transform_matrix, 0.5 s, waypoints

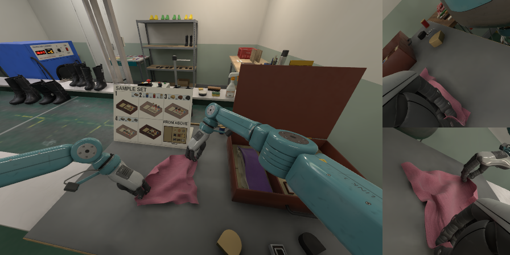R 544 -22 26, 0 0 -100, -56 83 0, 0, tips 16 43 122, 21 56 124, 4 59 124. L 378 191 28, 0 0 -100, 18 98 0, 0, tips 14 -45 122, 20 -57 124, 4 -57 124. Base. Head 0 37. Camera 161 0 490, 80 0 -60, 0 -100 0
right matrix: -0.831 -0.557 -0.002 0.544 -0.557 0.831 -0.002 -0.022 0.003 0.000 -1.000 0.026; gripper: 0.000; thumb: 0.016 0.043 0.122; index: 0.021 0.056 0.124; middle: 0.004 0.059 0.124
left matrix: -0.984 0.178 0.003 0.378 0.178 0.984 -0.004 0.191 -0.004 -0.003 -1.000 0.028; gripper: 0.000; thumb: 0.014 -0.045 0.122; index: 0.020 -0.057 0.124; middle: 0.004 -0.057 0.124
base: 0.000 0.000 0.000
head: 0.002 0.649

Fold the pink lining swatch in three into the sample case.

right matrix: -0.832 -0.555 0.000 0.544 -0.555 0.832 -0.002 -0.021 0.001 -0.002 -1.000 0.026; thumb: 0.016 0.049 0.120; index: 0.021 0.052 0.122; middle: 0.004 0.057 0.124
left matrix: -0.984 0.177 0.005 0.377 0.177 0.984 0.004 0.190 -0.004 0.004 -1.000 0.028; gripper: 0.002; thumb: 0.015 -0.038 0.124; index: 0.021 -0.057 0.125; middle: 0.004 -0.058 0.125
head: 0.003 0.648
